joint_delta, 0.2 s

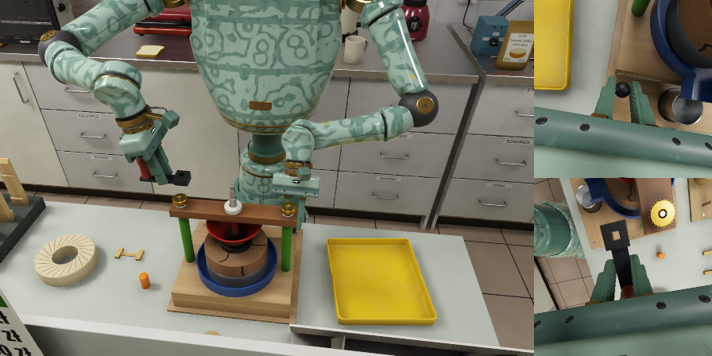R joints 63 45 -68 105 109 -100 -4, 442 -168 255, 1 26 -97, 100 -2 1, 21. L joints 35 33 -83 110 32 -91 108, 380 109 81, 53 -2 -84, -4 -100 1, 20. Torso joints 464. Base. Camera 1104 135 790, -78 -10 -62, -12 99 0

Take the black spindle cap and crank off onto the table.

R431562514521458552431479 L481485481434449555519480 B500500500
